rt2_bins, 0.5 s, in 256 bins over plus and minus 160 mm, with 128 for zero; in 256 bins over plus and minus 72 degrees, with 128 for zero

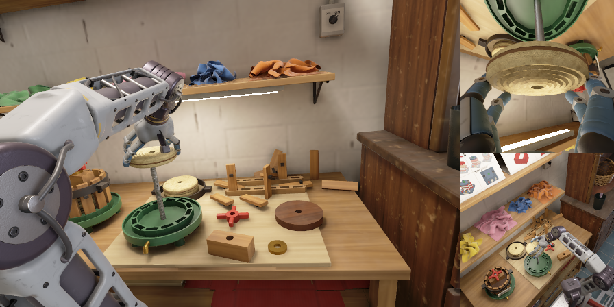R 635 85 256, 52 45 -72, -63 78 3, 126, tips 20 -71 146, 18 71 146, -18 56 148, -18 -54 148. Base. Camera -54 -240 458, 94 14 -31, 11 -99 -11

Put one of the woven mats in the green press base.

0 118 127 125 127 126 130 29 128 127 129 129 128 128 129 127 128 129 129 128 128 128 128
